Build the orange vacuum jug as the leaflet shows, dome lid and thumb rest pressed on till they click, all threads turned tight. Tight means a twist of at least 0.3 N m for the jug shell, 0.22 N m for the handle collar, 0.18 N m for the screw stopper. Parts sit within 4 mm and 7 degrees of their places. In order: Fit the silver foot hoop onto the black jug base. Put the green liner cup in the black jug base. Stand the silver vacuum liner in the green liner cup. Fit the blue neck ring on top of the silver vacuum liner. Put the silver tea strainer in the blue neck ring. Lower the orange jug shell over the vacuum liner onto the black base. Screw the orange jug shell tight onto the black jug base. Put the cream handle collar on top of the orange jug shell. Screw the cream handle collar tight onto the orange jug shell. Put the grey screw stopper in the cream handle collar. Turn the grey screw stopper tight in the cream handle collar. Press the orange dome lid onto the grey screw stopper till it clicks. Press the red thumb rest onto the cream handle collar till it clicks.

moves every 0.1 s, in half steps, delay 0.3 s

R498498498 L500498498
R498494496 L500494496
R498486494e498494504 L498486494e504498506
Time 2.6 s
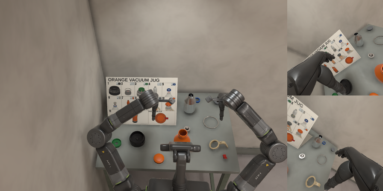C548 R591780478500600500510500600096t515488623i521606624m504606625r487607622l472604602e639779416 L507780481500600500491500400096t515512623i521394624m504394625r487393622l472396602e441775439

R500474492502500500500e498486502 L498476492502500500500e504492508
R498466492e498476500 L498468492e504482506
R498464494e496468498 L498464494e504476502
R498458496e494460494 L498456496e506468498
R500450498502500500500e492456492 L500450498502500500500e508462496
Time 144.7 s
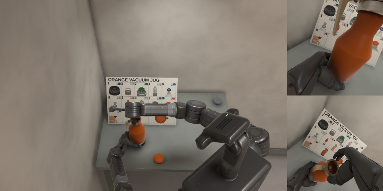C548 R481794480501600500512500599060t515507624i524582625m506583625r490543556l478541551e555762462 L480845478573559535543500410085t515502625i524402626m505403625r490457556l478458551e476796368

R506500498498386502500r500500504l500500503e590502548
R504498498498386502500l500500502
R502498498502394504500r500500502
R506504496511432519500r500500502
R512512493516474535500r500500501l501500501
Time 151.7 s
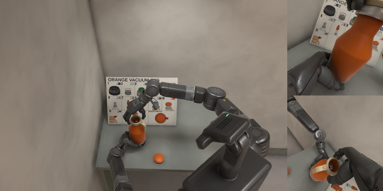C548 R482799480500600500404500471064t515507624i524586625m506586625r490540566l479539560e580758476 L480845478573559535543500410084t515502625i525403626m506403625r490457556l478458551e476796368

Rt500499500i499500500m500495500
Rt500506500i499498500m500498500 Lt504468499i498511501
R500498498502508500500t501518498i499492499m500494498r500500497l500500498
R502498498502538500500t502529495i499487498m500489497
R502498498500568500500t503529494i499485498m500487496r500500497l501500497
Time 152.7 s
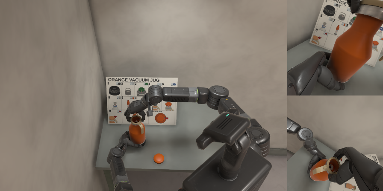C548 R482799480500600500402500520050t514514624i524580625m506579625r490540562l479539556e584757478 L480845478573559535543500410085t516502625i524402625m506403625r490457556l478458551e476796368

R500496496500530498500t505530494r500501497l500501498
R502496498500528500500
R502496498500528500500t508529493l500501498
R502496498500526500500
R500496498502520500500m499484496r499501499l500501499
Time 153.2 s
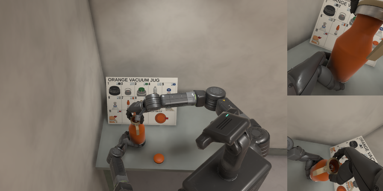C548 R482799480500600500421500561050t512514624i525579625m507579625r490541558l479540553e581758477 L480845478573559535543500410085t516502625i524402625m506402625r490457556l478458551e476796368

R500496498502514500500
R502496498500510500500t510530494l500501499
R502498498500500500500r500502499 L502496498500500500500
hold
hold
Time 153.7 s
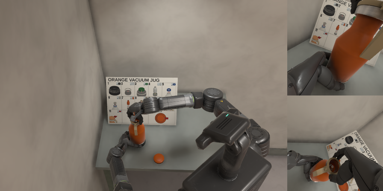C548 R482799480499600500432499573050t512514624i525579625m507579625r490542556l478541551e577759475 L480845478574559534542499409085t515502624i524401625m506402625r490457556l478458551e476796368

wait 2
Rt508529494m499486496
Rt504514498i498493499m500493498
R500496498500504500500t500499500i500501500m501500500
R500496498500506500500m500501500
Rt501499500i500502500m500502500
R502496498502504500500t501499500i500502500m499502500
R502490498t501498500i500503500m500503500
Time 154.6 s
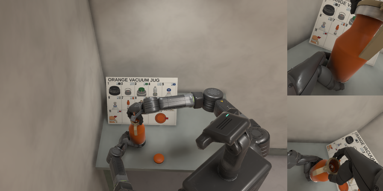C548 R482799480500600500431500572051t514513624i525579625m506579625r490543556l478542551e578759475 L480845478574559533542499409085t515502624i524401625m506402625r490457556l478458551e476796368

R504466498500500500500t502492500i500508500m500509500r500499502l500499501
R512444503500496500500t501488500i499513500m500515500r500498506l501498505
R547450522t501488500i499512500m500514500r500498504l500498504 Lt502470500i499513502
R582472542500502500500m500507500r500498506l501499506
R602490553t501497500r500499505e599494525
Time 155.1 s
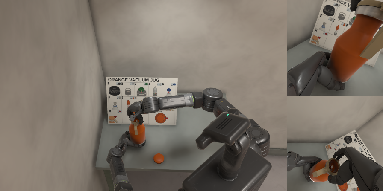C548 R482796480500600500433499574061t514508624i525584626m506585625r490543556l478542551e577758475 L480845478574558534542500409084t516501625i524402625m505402625r490457556l478458551e476796368

R606496555498504500500m500499500r500499505l501499504e601492519
R604498555500506500500r500500502l500500502e600496511
R602500553500508500500r500500501e598494504
R600502551500506500500r500500501l500500501
R600504551500506498500
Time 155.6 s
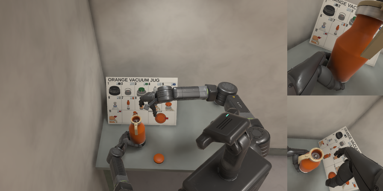C548 R502790491499600500434499575085t515497624i524596626m506597625r490540565l479539558e597754481 L480845478573559534542500409084t516502625i524403626m505402625r490457556l478458551e476796368

R600506551500508498500
R600508553500508500500 Lt501469500
R598510551500508500500
R598512551500508500500
R600514551500508500500e573478471
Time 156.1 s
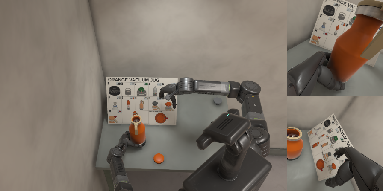C548 R529791505500600501439499579084t515497624i524596626m506597625r490540566l479539560e623753479 L480845478573559534542500409085t516502625i524402626m505402625r490457556l478458551e476796368

R600516553500508500500
R598518551500508500500
R596524550500508498500
R598524551500508498500
R596528548500508500500
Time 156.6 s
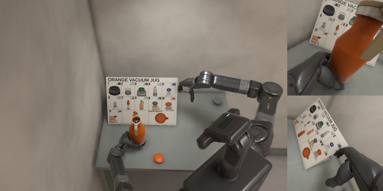C548 R553795518499600500444499583084t515497624i524596626m506597625r490540566l479539560e644748472 L480845478573559534542500409085t515502625i524402626m506402625r490457556l478458551e476796368

R598534549500508500500
R592538548502506500500
R592544548502506500500
R588550544500506500500
R582560542500506500500
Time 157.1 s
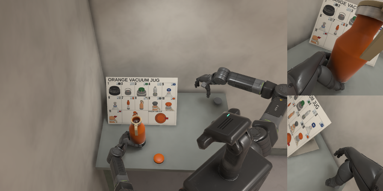C548 R581803533500600500451500587084t515497624i524596626m506597625r490540566l479539560e656745464 L480845478574559534542500409085t515502625i524402626m505402625r490457556l478458551e476796368

R576568538500506498500
R561578529502506498500
R545580522502506500500 Lt504469499
R528572511
R512554505
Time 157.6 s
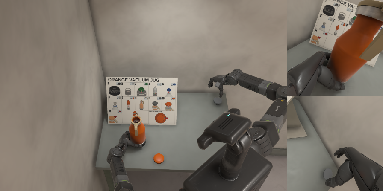C548 R604818546500600500455500590084t515497624i524596626m506597625r490540566l479539560e658746463 L480845478573559534542500409085t515502625i524403626m505402625r490457556l478458551e476796368

R502530498502502500500
R500508498
hold
hold
Lt501469500
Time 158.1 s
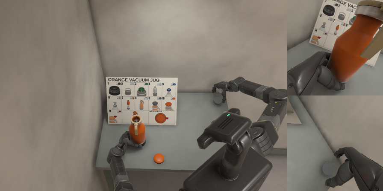C548 R611835549500600500458500591084t515497624i524596626m506597625r490540566l479539560e654753465 L480845478573559534542500409084t516502625i524402626m505402625r490457556l478458551e476796368

hold
R498494496
R496494496
Re496494506
hold
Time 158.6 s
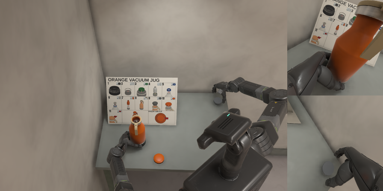C548 R611836549500600501459499591084t515497624i524596626m506597625r490540566l479539560e654753465 L480845478573559534542500409084t515502625i524402626m505402625r490457556l478458551e476796368

R500496498500500500500
hold
R500508496t500507500i500496500m500495500
R500526492
R498540492i500496500m500495500
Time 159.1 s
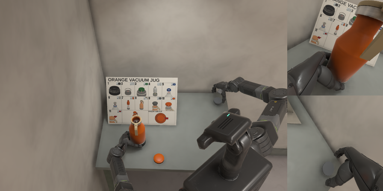C548 R611835549500600500459499591084t515497624i524596626m506597625r490540566l479539560e654752465 L480845478573559534542500409085t515502625i524402626m505402625r490457556l478458551e476796368

R498538494t500506500i500496500m500495500
R498524498t499506500i500496500m500495500
R500510496t499506500i500496500m500495500
Rt500505500i500496500m500495500
R500496496t500505500i500496500m500495500
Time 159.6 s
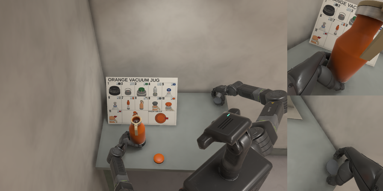C548 R611844549500600500458500591070t515505624i524590626m506590625r490540566l479539560e651755466 L480845478573559534542500409085t515502625i524402626m505402625r490457556l478458551e476796368

Rt500505500i500496500m500495500
Rt500504500i500496500m500495500
Rt500504500i500495500m500495500
Rt500504500i500495500m500495500
Rt500499500i500495500m500499500
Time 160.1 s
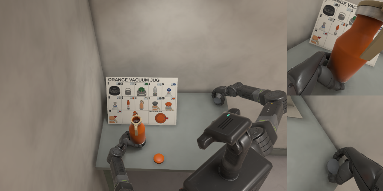C548 R611844549500600500458499591055t515513624i524584626m506582625r490540566l479539560e651756466 L480845478573559534542500409085t515502625i524402626m505402625r490457556l478458551e476796368

Ri500495500
Rt500501500i500499500m500499500
Rt501510500i499497500m500495499r500500499l500500499
Rt501518498i499494499m500492498r500500497l501500497 Lt504469499i497512501m501517499
Rt501522496i499491498m500490497
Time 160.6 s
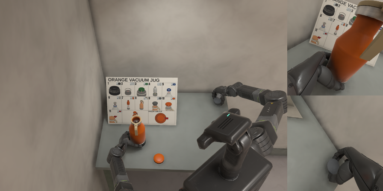C548 R611844549500600500458499591051t515513624i524578626m506579626r490540566l479539560e651756466 L480845478573559534542500409084t515502625i524403626m505402625r490457556l478458551e476796368

Ri499490498m500490497r500500497
Rt501521496i499489498m500488497r500500497l501500497
hold
Rr500500497 Lt501469500
R498480498t502521496r500500497l500500498
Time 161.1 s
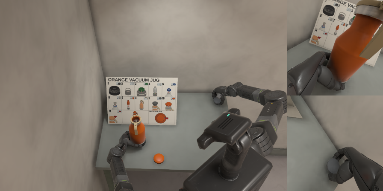C548 R611844549500600500458500591047t515516624i524578625m506578625r490540563l479539557e651756466 L480845478573559534542500409085t516502625i523402625m505402625r490457556l478458551e476796368

R498450496500498500500
R494420494500492500500
R486402489500482500500r500501498l500501498
R473396483500474500500 Li500513502
R457400474500470500500
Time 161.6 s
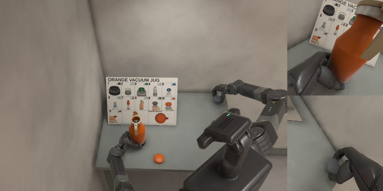C548 R611838549500600500457500590047t515516624i524578625m506578625r490540559l479539553e652754466 L480845478573559534542499409085t515502625i522401625m506403625r490457556l478458551e476796368

R443410467500468500500r499501499l500501499
R434420463500466500500
R426430457500464500500
R422438454498462500500r500502499l500501500
R416442452498460502500
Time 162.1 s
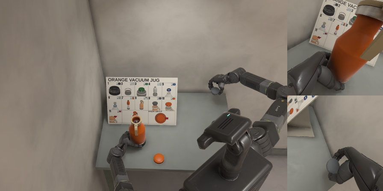C548 R600813543500600501436499577047t515516624i524578625m506578625r490541557l479541551e658745462 L480845478573559534542499409085t515502625i523401625m506402625r490457556l478458551e476796368

R412448450500460502500
R410456450500458500500
R408460448500456500500e461506528
R406464448500456500500
R406466448500456500500
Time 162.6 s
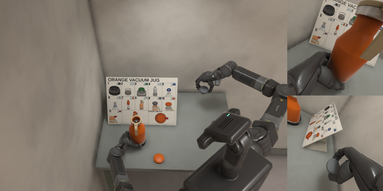C548 R581800533500600501415499553047t515516624i524578625m506578625r490543556l478542551e655745465 L480845478574559534542499409085t515502625i523402625m506402625r490457556l478458551e476796368

R408472448500456502500
R406472446500456502500
R406474446500456500500
R404478446498456500500
R406482448498456500500
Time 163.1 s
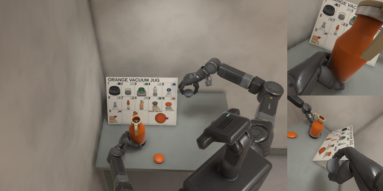C548 R554791519499600501401499511047t515516624i524578625m506578625r490543556l478542551e643748473 L480845478573559534542499409085t515502625i523402625m506402625r490457556l478458551e476796368

R404484446500456500500e409504522
R406484448502460502500e407498518
R406486446500460502500e399498513
R404488444500460500500
R402490445500462500500
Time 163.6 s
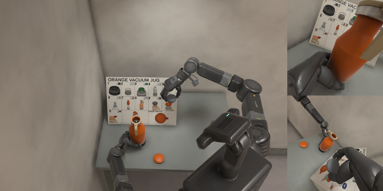C548 R531787507500600500403499474047t515516624i524578625m506578625r490543556l478542551e621751480 L480845478573559534542499409085t515502625i523402625m506402625r490457556l478458551e476796368

R404492446500466500500
R404496446500468500500
R408498446502470500500
R414500450502474502500
R428504457500478502500e413486468
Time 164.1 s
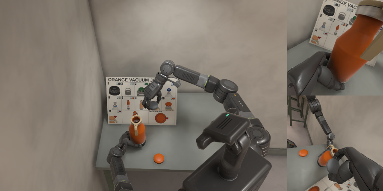C548 R503784492500600499420499440047t515516624i524578625m506578625r490543556l478542551e593751481 L480845478574559534542499409085t515502625i523402625m506402625r490457556l478458551e476796368

R446508465500484500500
R465504478502490500500
R484502489
hold
hold
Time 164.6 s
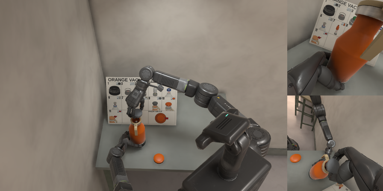C548 R484785482500600499433499426047t515516624i524578625m506578625r490543556l478542551e569748474 L480845478574559534542500409085t515502625i523402625m506402625r490457556l478458551e476796368

hold
hold
hold
R504500498
hold
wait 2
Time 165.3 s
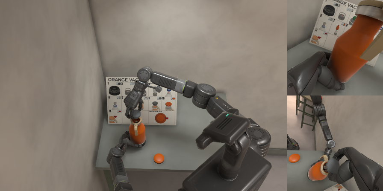C548 R482786481499600500435499424047t515516624i524578625m506578625r490543556l478542551e566748472 L480845478574559534542500409085t515502625i523402625m506402625r490457556l478458551e476796368

R502500496
R502504496
R500508496
R500508494
R500510494498500500500
R502510494
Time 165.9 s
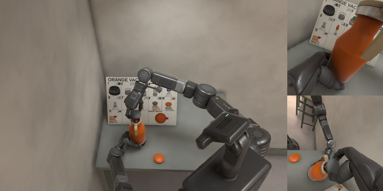C548 R483787481499600500435499424047t515516624i524578625m506578625r490543556l478542551e566748473 L480845478574559534542500409085t515502625i523402625m506402625r490457556l478458551e476796368

R502508494
R502508496
R500508498
R500508498
R502508496
